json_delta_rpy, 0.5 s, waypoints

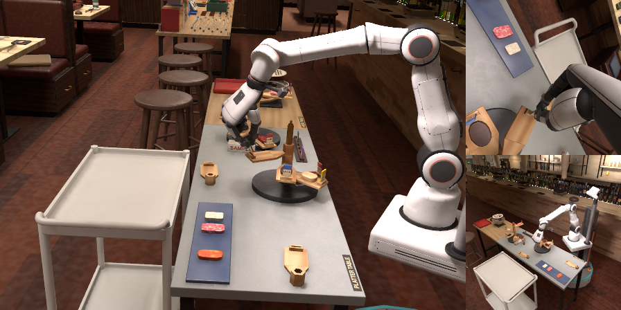R 618 142 197, -6 -46 -89, 66 65 -38, 0, tips 22 58 176, 25 77 178, 9 64 89, -14 60 80, -31 59 72. Base. Camera -89 1497 789, 45 -80 -39, -86 -51 5

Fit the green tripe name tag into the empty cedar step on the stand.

{"arm": {"position": {"x": -0.2, "y": -1.9, "z": -9.5}, "rotation": {"roll": 1.4, "pitch": -3.1, "yaw": 0.5}, "thumb": {"thumb_x": 3.6, "thumb_y": 19.1, "thumb_z": -7.0}, "index": {"index_x": 2.2, "index_y": -19.0, "index_z": -7.9}, "middle": {"middle_x": 0.0, "middle_y": 0.1, "middle_z": 0.0}, "ring": {"ring_x": -0.3, "ring_y": 0.4, "ring_z": -0.5}, "little": {"little_x": 0.8, "little_y": -0.5, "little_z": 0.4}}, "base": {"forward": -0.2, "left": 0.1, "turn_left": 0.0}}
